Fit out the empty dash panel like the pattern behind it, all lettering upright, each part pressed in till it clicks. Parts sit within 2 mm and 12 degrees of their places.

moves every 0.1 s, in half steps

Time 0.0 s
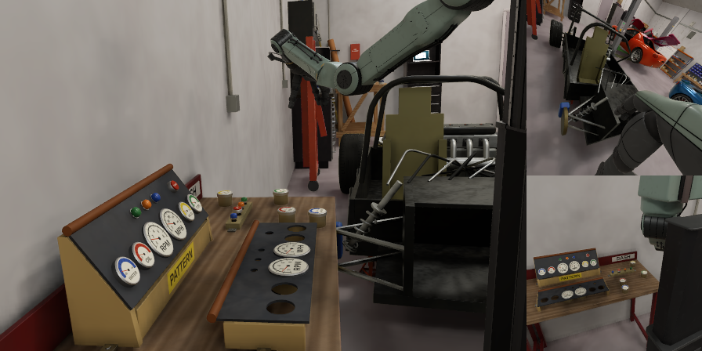C513 R544533692495600509587500549115t519487648i527625649m505626650r484626645e573510608

hold
B495500500
B484500500
B470500500
B461500501
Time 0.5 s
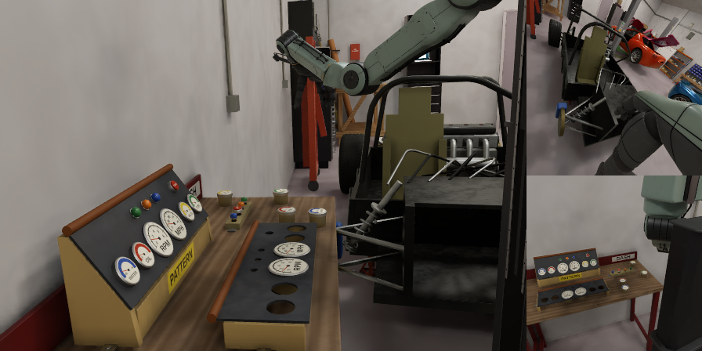C513 R549534692496600508587499549115t519487648i527625649m505626650r484626645e579510608

B461500501
B469500500
B482500500
hold
hold
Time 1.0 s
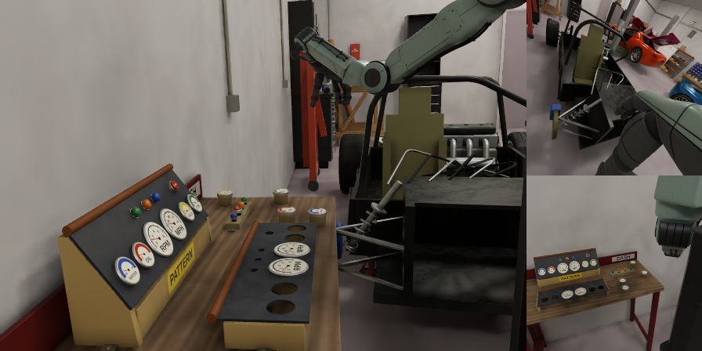C513 R564533691495600509587500549115t519487648i527625649m505626650r484626645e593511607

hold
hold
hold
hold
hold
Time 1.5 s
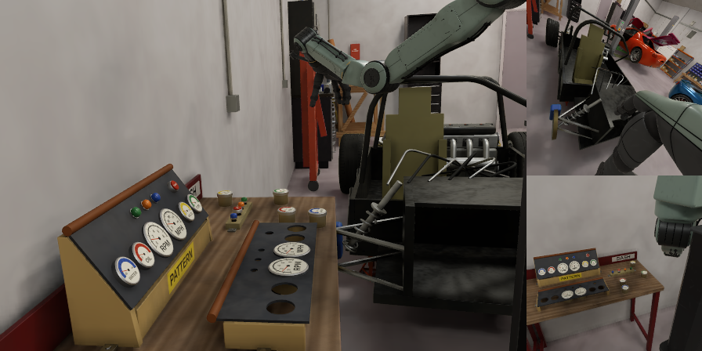C513 R564533691495600509587500549115t519487648i527625649m505626650r484626645e593510607

hold
R500502500
R502510500e500510500
R502520500e500524500
R500532500e500534500
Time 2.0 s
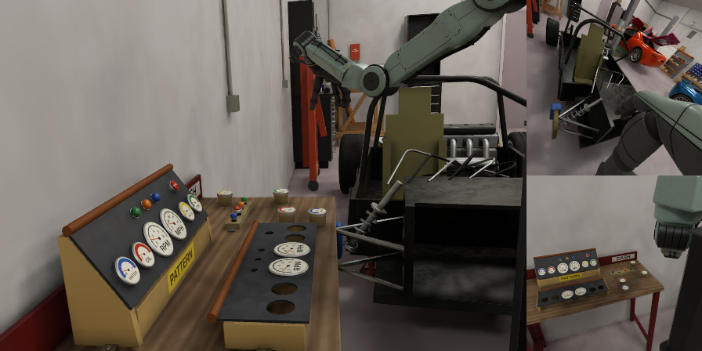C513 R564537691495600509587500549115t519487648i527625649m505626650r484626645e593513607

R498542500e500540500
R498550500e502546498
R500554498e502548498
R502546498e502544498
R502538500e500540500
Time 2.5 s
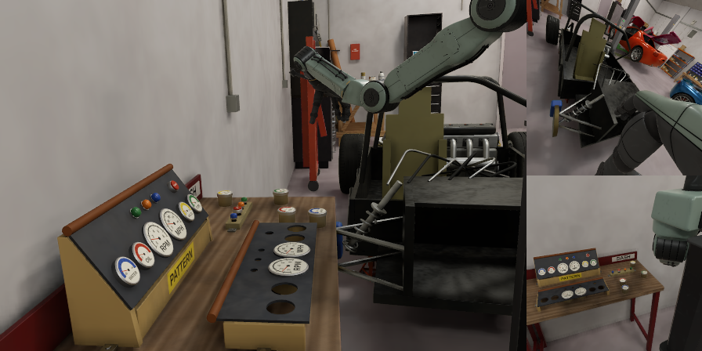C513 R563550691495600509587500549115t519487648i527625649m505626650r484626645e593525606

R500536500e500540500
R500540500e500542500
R500542500e500542500
R500542500e500542500
R500542500e500542500
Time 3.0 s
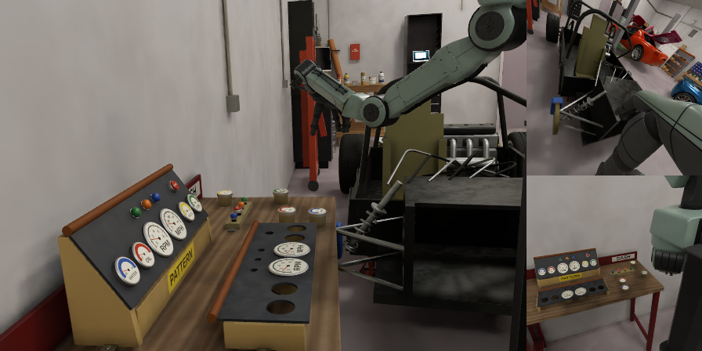C513 R563562691495600509587500549115t519487648i527625649m505626650r484626645e593536607

R500542498e500542500
R500540498e500542500
R500542500e500542500
R500540500e500540500
R500538500e500540500
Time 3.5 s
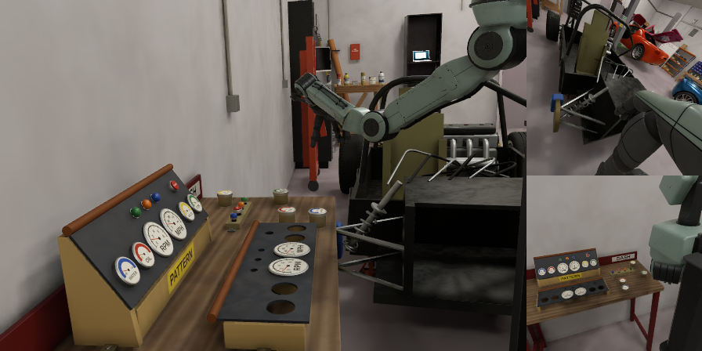C513 R563573691495600509587500549115t519487648i527625649m505626650r484626645e593548607

R500538500e500542500
R500542500e500544500
R500538500e500542500
R500530500e498538502
R500518500e498524502
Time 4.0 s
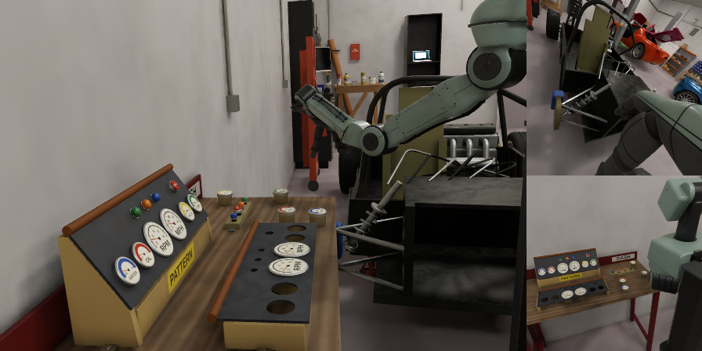C513 R563583691495600508587500549115t519487648i527625649m505626650r484626645e593559607

hold
R500500500
hold
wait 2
Rm500499500
Ri498500500m500486501r500492501
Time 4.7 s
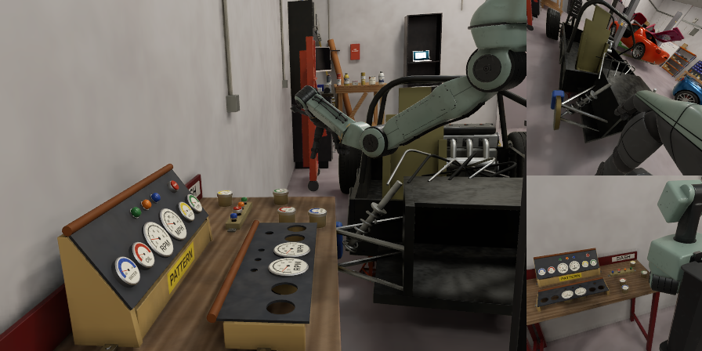C513 R563583691495600509587500549115t519487648i527625649m505626650r484626645e593560607

Ri495500500m501449485r500462497
Ri493500499m502432456r502428468
Rm502446447r502435444
Rm502477460r504464441
Rm501495483r502492464
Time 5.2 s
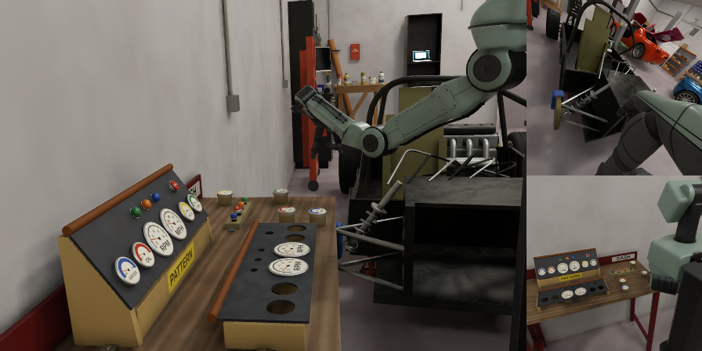C513 R563583691495600509587500549083t519487647i520625648m507553599r486549594e593560607

Rm501498492
Rm500500494r500500496
hold
hold
hold
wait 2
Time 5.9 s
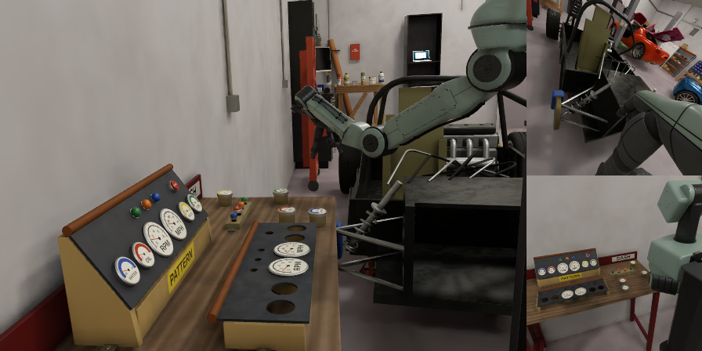C513 R563583691495600509587500549083t520487647i520625648m508553590r487549580e593560607

R498494498500498500500t500502501i499492502
R493486495502494498500t500505501i499488502
R485484489501488496500t500508501i500486501
R476484484501482494500t500511501i500488500
R467486480502474491500t500510501i500489500
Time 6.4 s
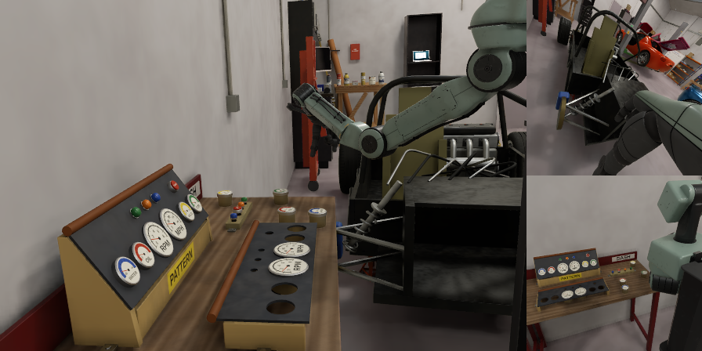C513 R559579689498600509581496559064t520497650i519608650m508553590r487549580e591561605

R462488475504470491500t500507499i500490500
R460490473504466491500t500505498i500494500
R456488474504464489500t500507499i500495500
R456490474504466489500t500509500
R456492472504466489500t500506500
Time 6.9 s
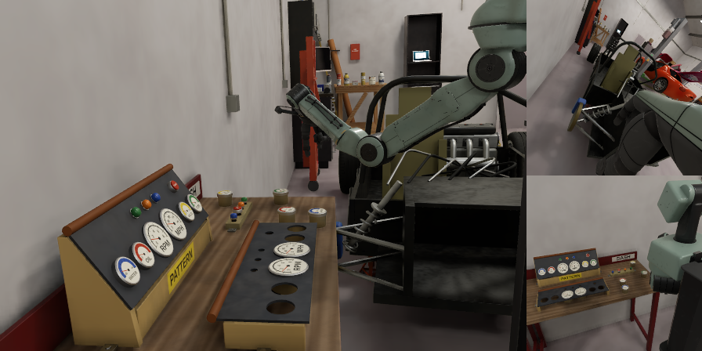C513 R548577682504599513557487581048t520509649i519598650m508553590r487549580e587566597

R458492472504466489500t500505500
R458492472502464489500t499500500
R458492472502464489500t500505500i501495500m500500499r500500499
R458490474504466491500t500502500i500500499m500499500
R458492474504466491500t500503500i500498500m500499500
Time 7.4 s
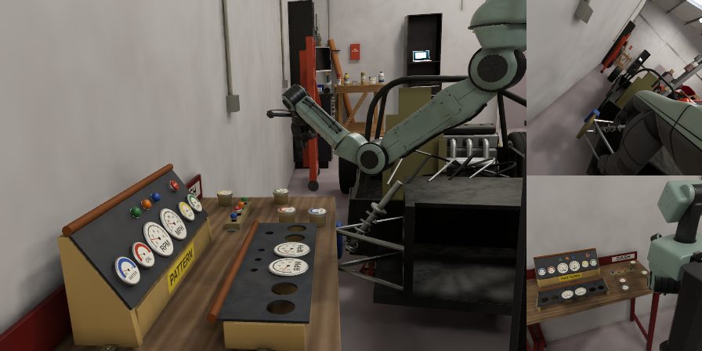C513 R536574675510598519525480595042t520513649i520596650m508552589r487549579e585570590

R458492474504466489500i500503500m500500501
R458492472504464489500
R458492472502464491500i500502500
R458494472502466491500
R458494474504466489500
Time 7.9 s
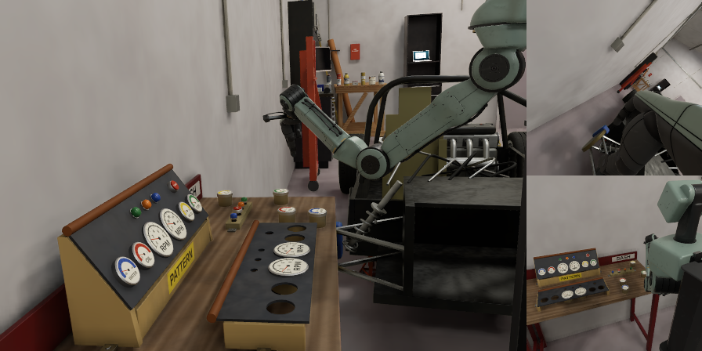C513 R525572667512596525490476597042t519514649i520598650m508552590r487549579e584572585

R458492474504466489500
R458490472504464491500
R458492472502464491500
R460494471502466489500
R458492474504466489500
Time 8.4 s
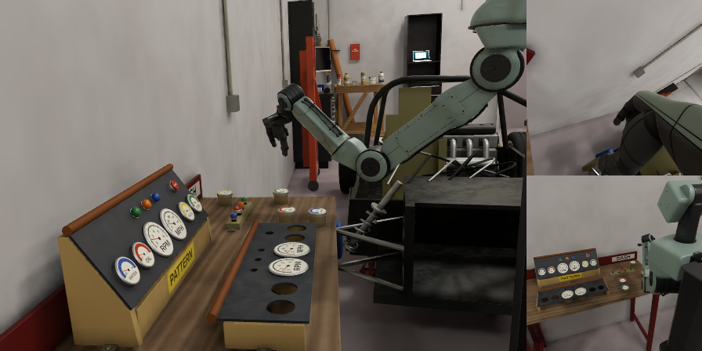C513 R513570660513594533457476587042t519514649i520598650m508552590r487549579e582573581

R458492474504464491500
R460492473502464491500
R460492471502466489500
R458492472502466489500
R458494472502464491500
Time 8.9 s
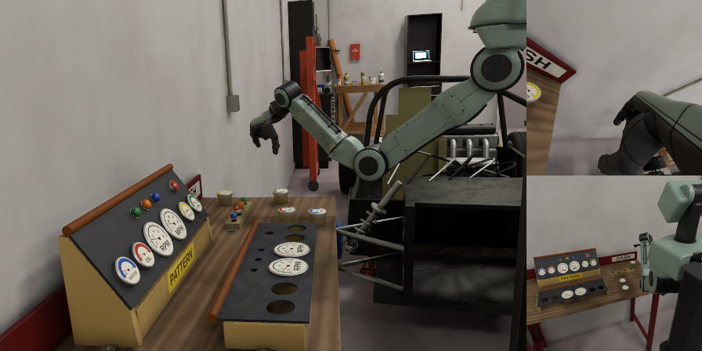C513 R501568653510591540428479566042t519514649i520598650m508552590r487549579e580572579

R460494473504464491500
R462492475504466489500
R460492473502466489500
R460492473502464491500
R460494473502464491500
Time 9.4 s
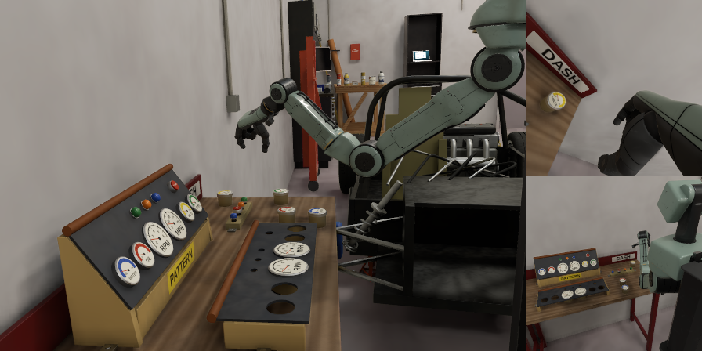C513 R490566646505589546408486538042t519514649i520598650m508552590r487549579e577569579

R460494473502466489500
R460494473502466489500
R460494473502464491500
R460496473504466491500
R462498475502468491500
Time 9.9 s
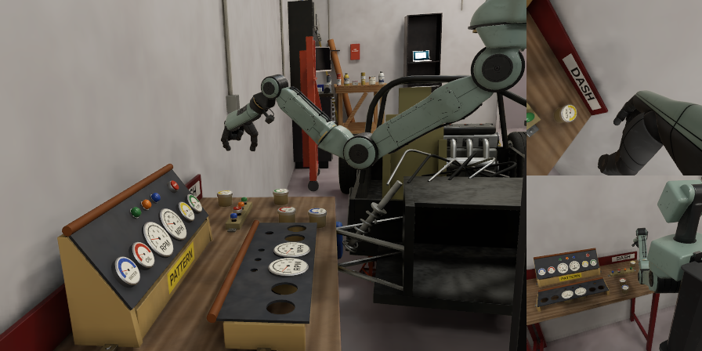C513 R478564639499587549400496506042t519514649i520598650m508552590r487549579e573563580

R467500480502472491500
R476504484501478494500
R483508489500486498500
R491510496500492500500
R498508498
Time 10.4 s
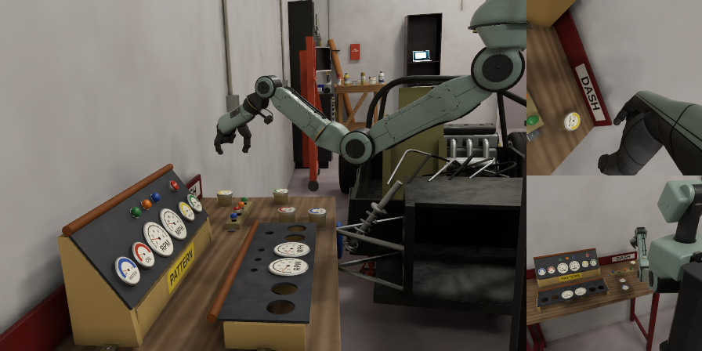C513 R473566635495587550400500490042t519514649i520598650m508552590r487549579e571559581

hold
R500500500500500500500
R500500500
hold
R500504498
R495508495
R490522492
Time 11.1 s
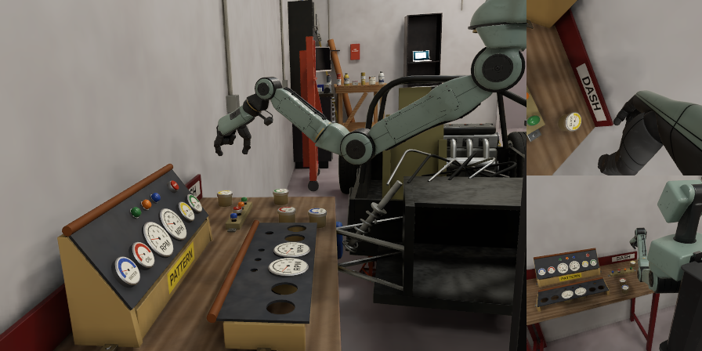C513 R473567635495587549400500490042t519514649i520598650m508552590r487549579e571559580

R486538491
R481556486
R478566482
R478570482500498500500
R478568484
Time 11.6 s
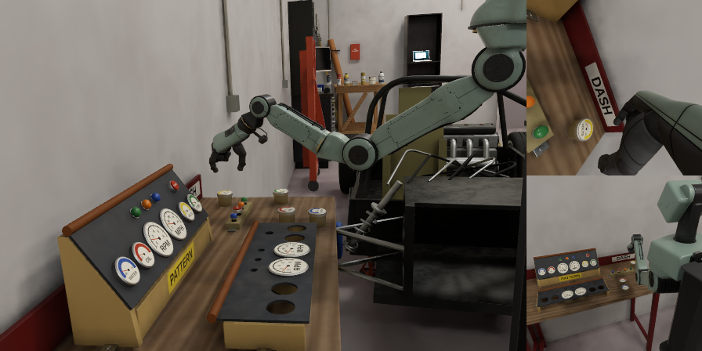C513 R467582631495587549401500490042t519514649i520598650m508552590r487549579e572563577

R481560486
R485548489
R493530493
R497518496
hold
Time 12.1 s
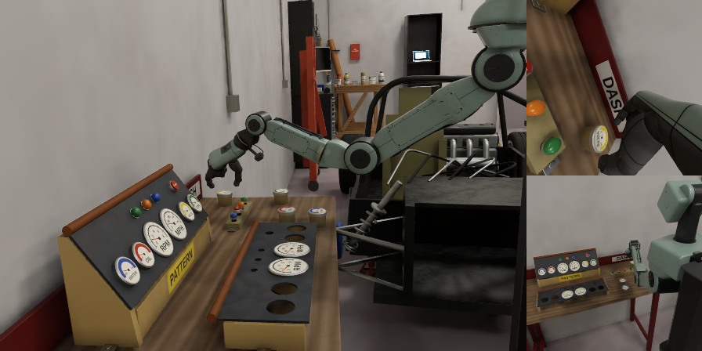C513 R464594629495587549401500490042t519514649i520598650m508552590r487549579e572565574

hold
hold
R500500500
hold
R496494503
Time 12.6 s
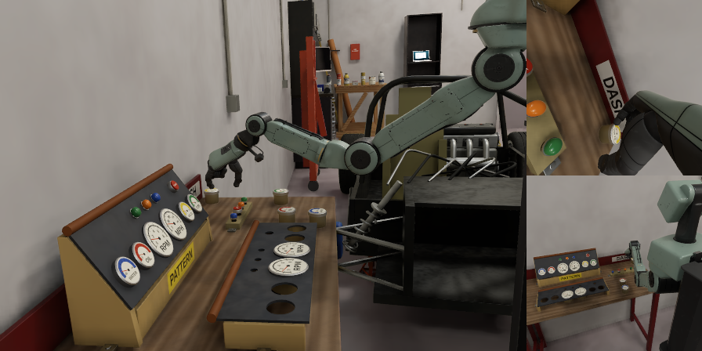C513 R464594629495587549401500490042t519514649i520598650m508552590r487549579e572565574

R491490508
R479490518
R465498530502500500500
R458500535
R462502532
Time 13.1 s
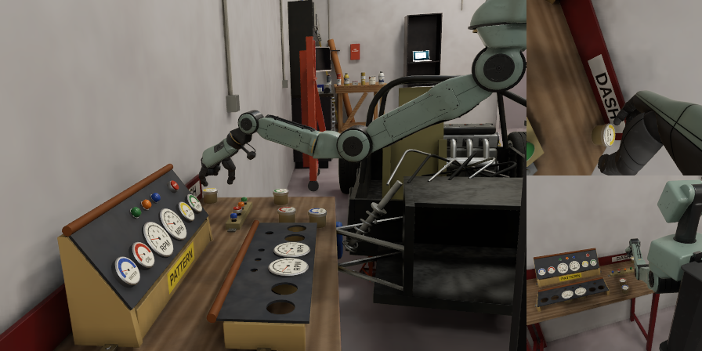C513 R458593634495586550401501490042t519514649i520598650m508552590r487549579e567554578

R474504522
R488508511
R496508503
hold
hold
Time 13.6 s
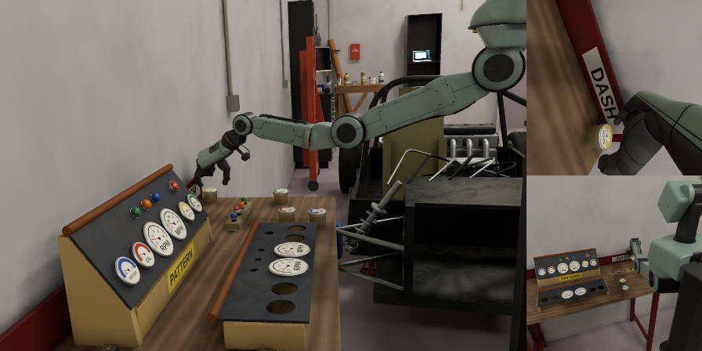C513 R453594638495586550401500490042t519514649i520598650m508552590r487549579e564547580

hold
R498498500502498500500
R495496503506496501500
R489498506509492502500
R487502509511488502500
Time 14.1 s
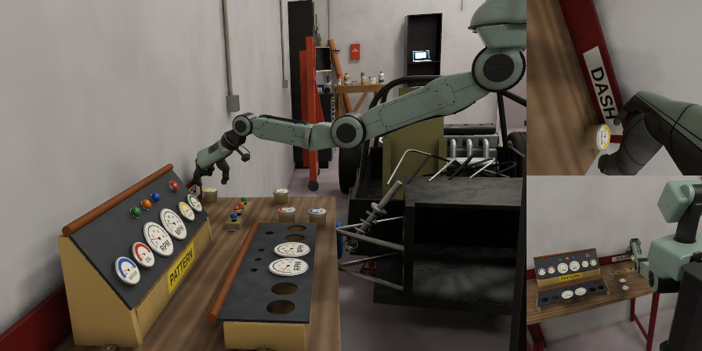C513 R452594639493584553401500486042t519514649i520598650m508552590r487549579e563547580

R489502508511490502500
R493502506507494503500
R495502503i499503500
Ri499504500
R496502503i498506500
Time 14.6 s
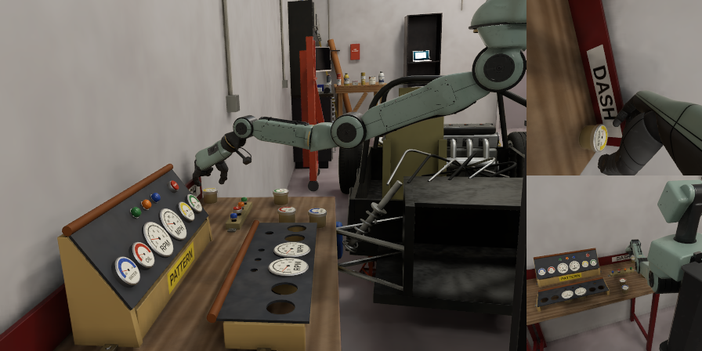C513 R450594640488581557402499480040t519514649i520594650m508552590r487549579e564547581

hold
Ri498508500
R496510503500502498500i499508500
R495518505500504498500i499509500
R495524505
R495526503i499510499
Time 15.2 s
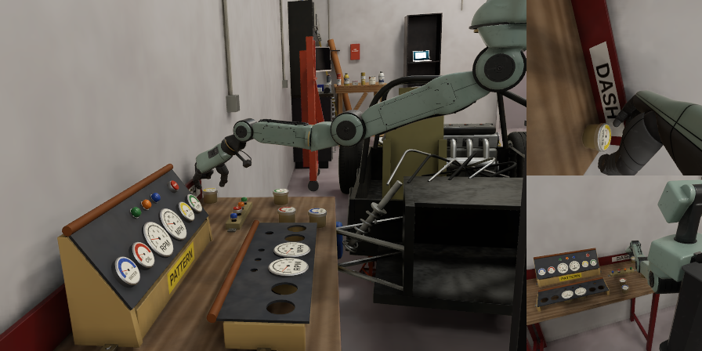C513 R451597641489581557402500481040t519514649i519594650m508552590r487549579e563546581

R494526501i499511499
R494522501t500502500i499502500
R494518501t500506500i500496500
R494514501t500509500i500496500
Rt500511500i500501500
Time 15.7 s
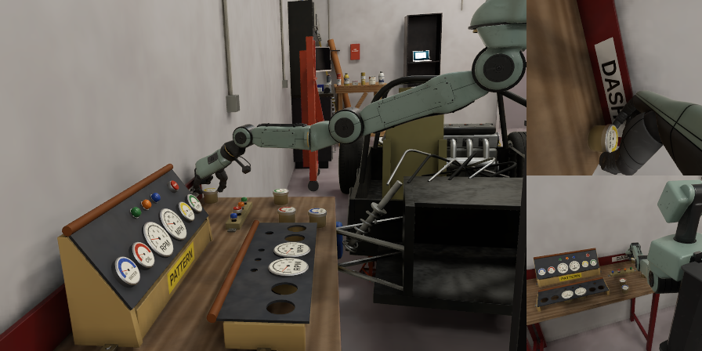C513 R450601641489581557402500481033t519518649i520589650m508552590r487549579e562543581

R500502498t500503500i500497500m500500499
Rt501509499i501491499m500500497r500500497
Rt502513498i502483497m500499496
Rt502515498m500500496r500500496
Rt502518497i502482496m500500496r500500497
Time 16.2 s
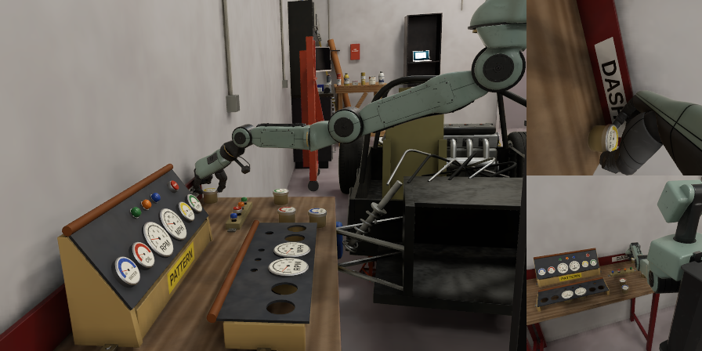C513 R450602641490581557402500482031t519520649i520587650m508552585r487549576e562543581

R502496500m500500496r500500497
R500490500m500500496r500500497
R498480500m500500496r500501497
R500470500
R502468500m500500496r500501497
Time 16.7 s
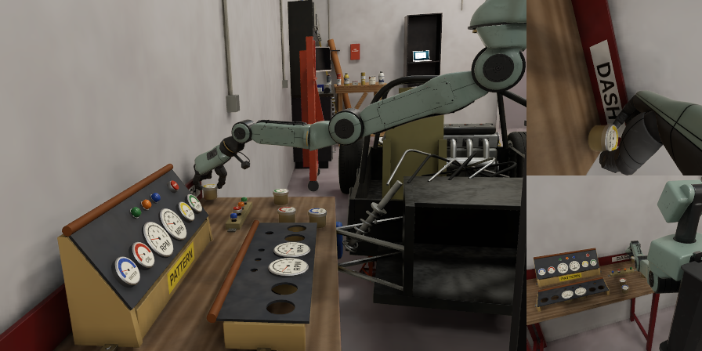C513 R450597641490581557402500482031t520520649i519587650m508552580r487550571e563544581

R500468500
R500474500m500501497r500501497
R500480500
R502490500
R500494500m500501499r500501499
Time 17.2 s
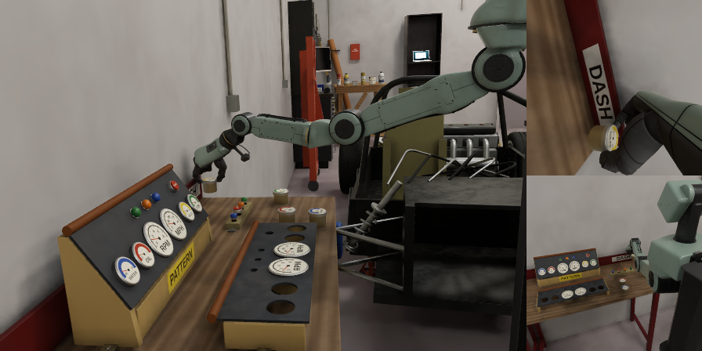C513 R450592641490582557402500482031t520520649i519587650m508553576r487551568e563544581

hold
hold
R502492498
R504484491
R511480475500498500500
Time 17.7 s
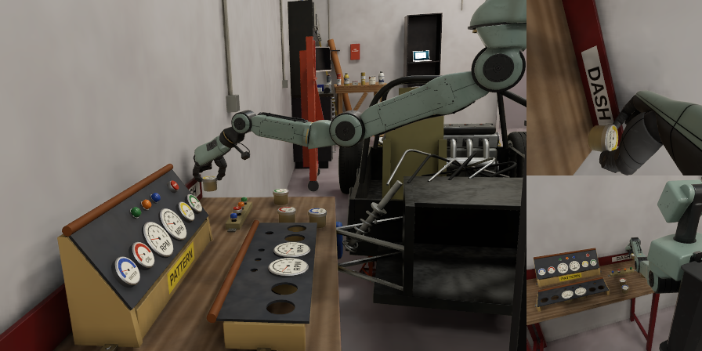C513 R450590639490582557402500482032t520520649i519587650m508554576r487552567e563546581

R520478459500494500500
R526482446500492500500
R530486439500492498500
R535490432502492498500
R539492423500492498500
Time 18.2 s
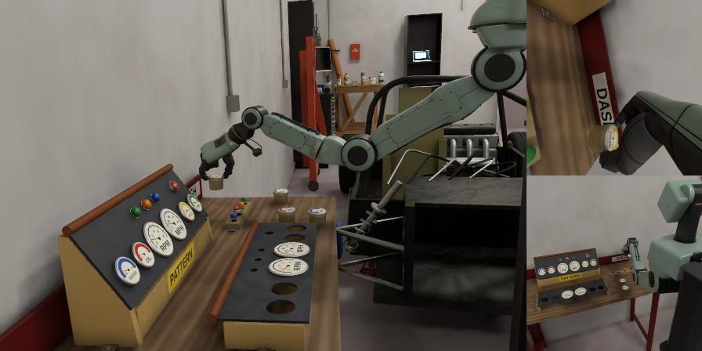C513 R458585623485581556403500474031t520520649i519587650m508554576r487552567e570563573

R543494412500490498500
R545494409500490500500
R544496407500488498500
R544496407500488498500t500518497
R546496405500488498500
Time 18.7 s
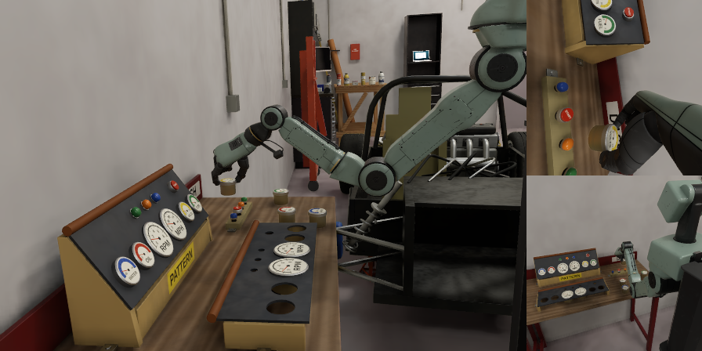C513 R470584598479581554407500464031t520520649i519587650m508554576r487552567e579578562

R546496405500490498500
R546496405500490498500
R546496405500488498500
R546496407500488498500
R544496407500488498500
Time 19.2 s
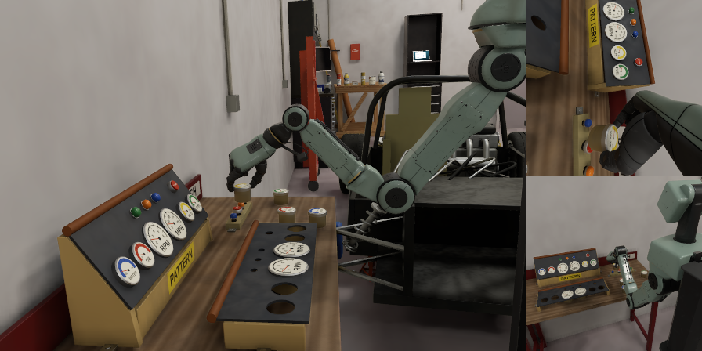C513 R482583574473581552411500455031t519520649i519587650m508554576r487552567e588588551

R544498405498488498500
R546496405498488498500
R546496405500488498500
R546498405500488498500
R544498405500490498500
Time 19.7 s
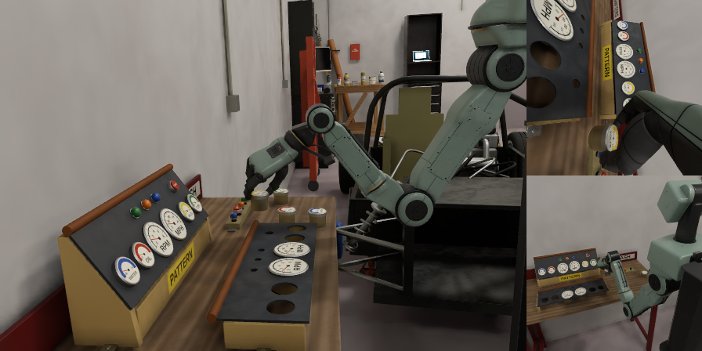C513 R495582546467581549417500444031t519520649i519587650m508554576r487552567e596594541

R544496407500490498500
R546498407500488498500
R546498405500488498500
R544500407500488498500
R543502412500488498500
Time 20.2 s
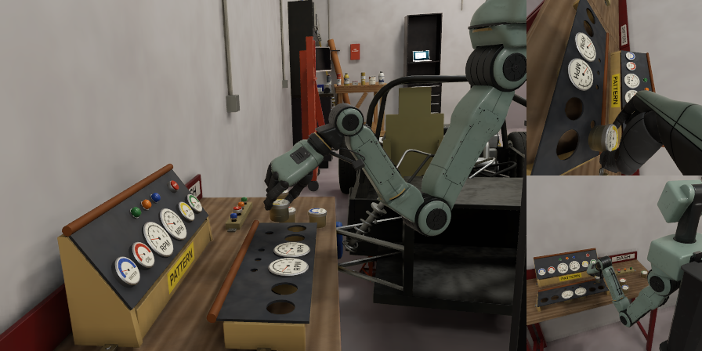C513 R508581520463581545424501435031t519520649i519587650m508554576r487552567e602597531

R539506419498490500500
R531514432498492500500
R525518452500494498500
R513518475500496498500
R504516491
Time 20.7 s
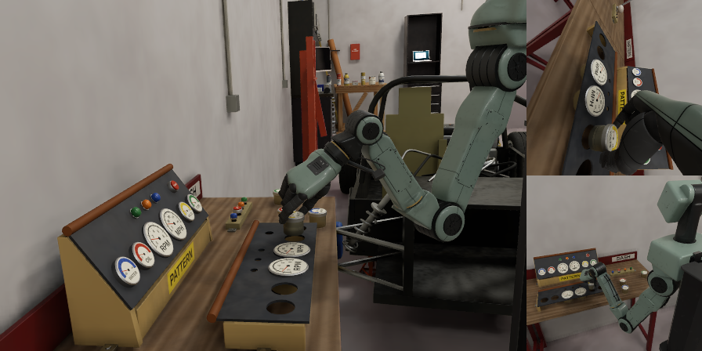C513 R514585507461581543428501431031t519520649i519587650m508554576r487552567e609600526

hold
hold
R502502500
R502506500
R502506500
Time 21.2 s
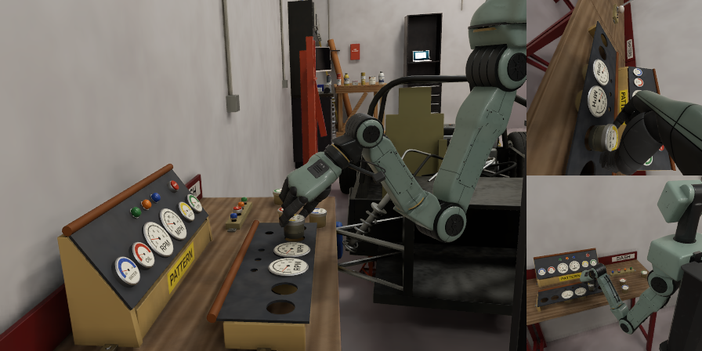C513 R514587506461582542428501431031t519520649i519587650m508554576r487552567e610600526

R502506500
R500506500
R500506500
R500506500
R500506500
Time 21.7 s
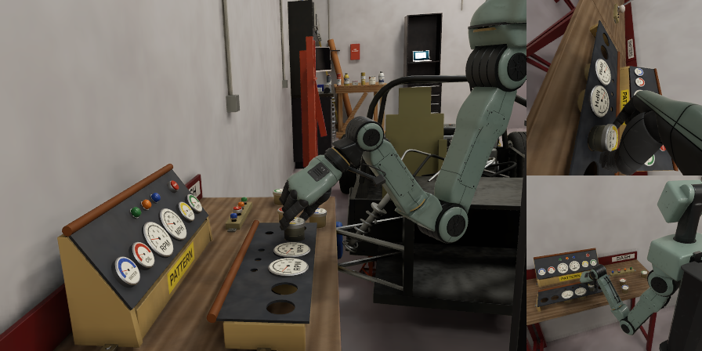C513 R515589506461582542428501431031t519520649i519587650m508554576r487552567e612601527

R500506502
R500506502
R500504500
hold
hold
R500506500
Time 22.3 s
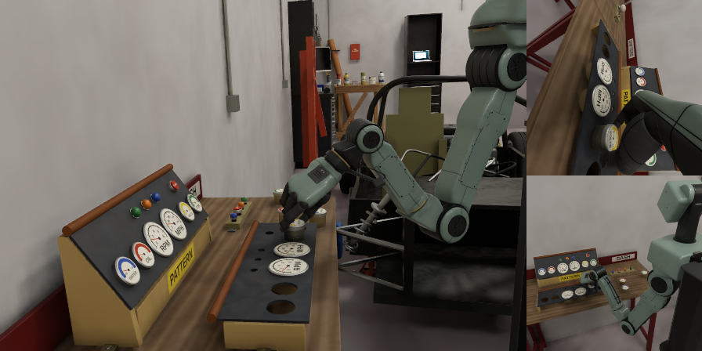C513 R515590506461582542428501431031t519520649i519587650m508554576r487552567e613601527

R500512500
R500518500
R502520500
R502518500
R500512500t500513498i502487498
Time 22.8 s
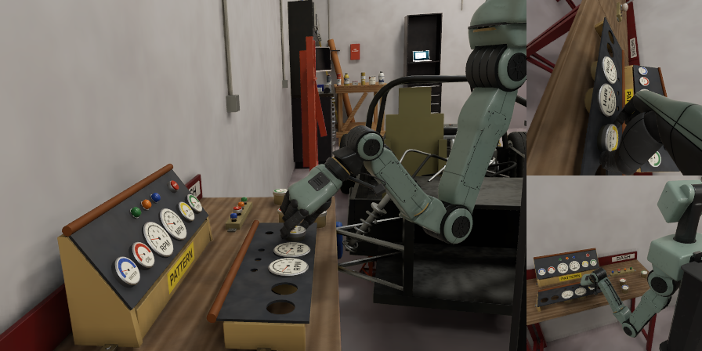C513 R515594506461582542428501431031t519520649i519587650m508554576r487552567e616602528

Rt500504500i501495500
Rt500499500i500501500
hold
R500500500t500499500i500501500
hold
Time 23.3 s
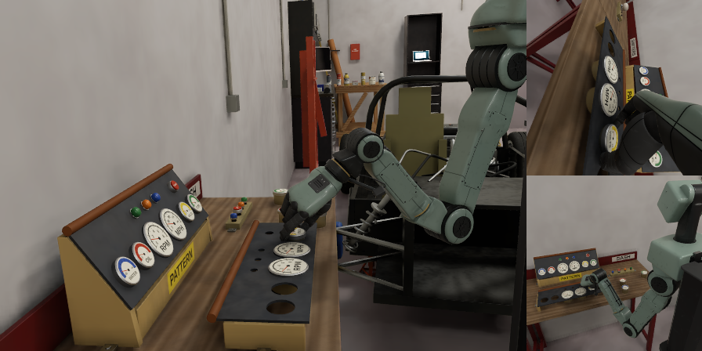C513 R515595506461582542428501431034t519518649i519589650m508554576r487552567e616603528

Rt500497500i500503500
Rt500496500i500506500m500499504r500499503
Rt500497500m500498508r500499506
Rt501500500m500498509r500499506
R500498500t500502500m500499508r500499507
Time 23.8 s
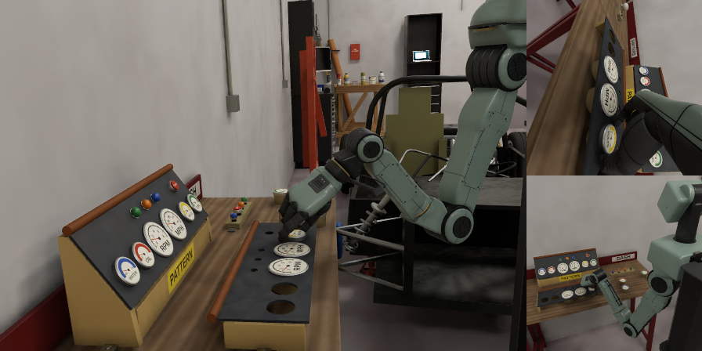C513 R515595506461582542428501431040t519515649i519595650m508552583r487550573e616603528

R500492500m500500506r500499506
R500486500t500501500m500501504r500498505
R502482502r500499503
R507482507
R518486517m500500501
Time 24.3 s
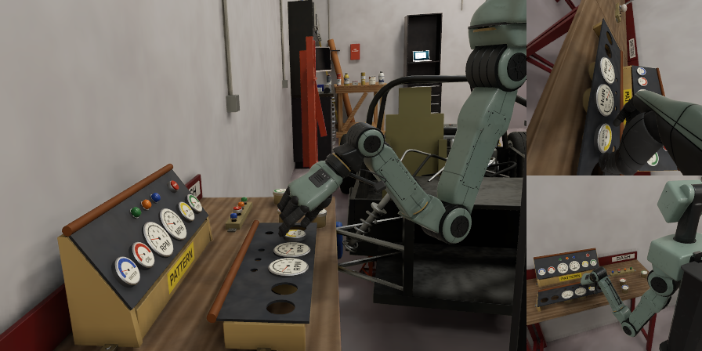C513 R515592507461582542428501431038t519517649i519595650m508553589r487548579e615602528

R528492525
R532496528
R530502527
R518508517500500500500
R507512507
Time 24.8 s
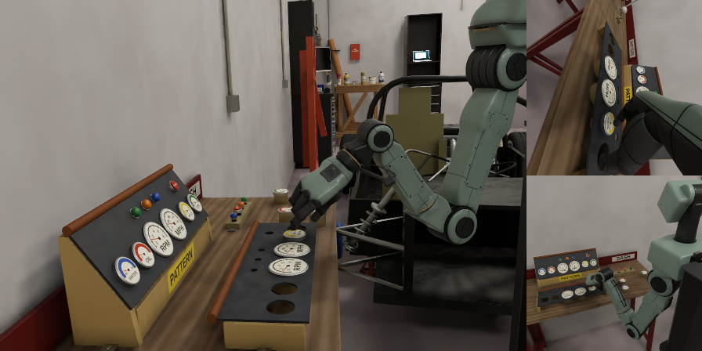C513 R522591513460582542428500431038t519516649i519595650m508552590r487549579e620604531

R502512502
R500514500
R500518500
R500526500
R498532500
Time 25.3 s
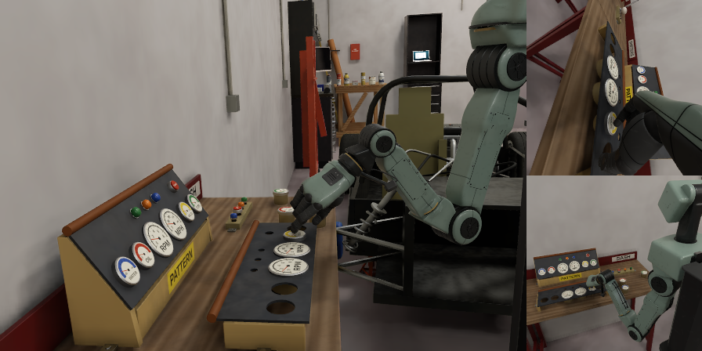C513 R523593513458581541428498431038t519516649i518595650m508552590r487549579e623605532

R498536500i502501500
R498538500
hold
hold
Ri503500501
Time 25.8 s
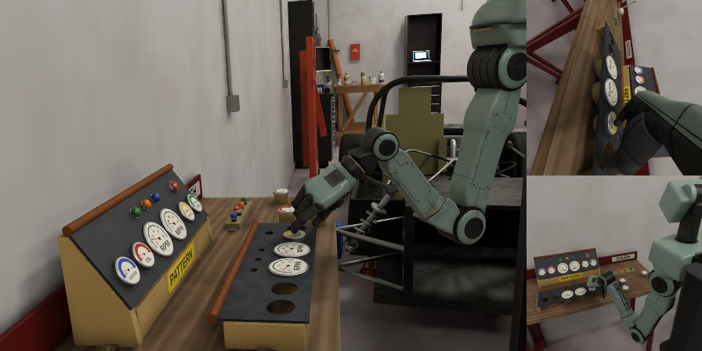C513 R523594513456580540428495431038t519516649i518596649m508552590r487549579e626606533

R496530499
R496514499i503500502
R496498501
R496490501
R499488506t500499500i503503501
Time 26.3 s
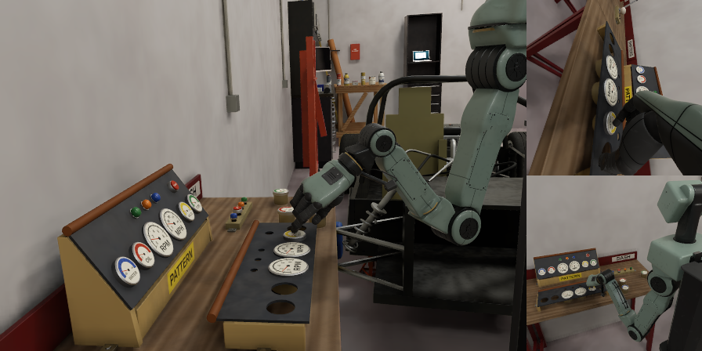C513 R523593513459581541428499431038t520517649i520595651m508552590r487549579e622605532

R507484523501502496500t500498500i501504500
R513482542497504496500i499502499
R516488560497506496500t500498500i498501499
R519496576497508496500i498500499
R522500587495510495500
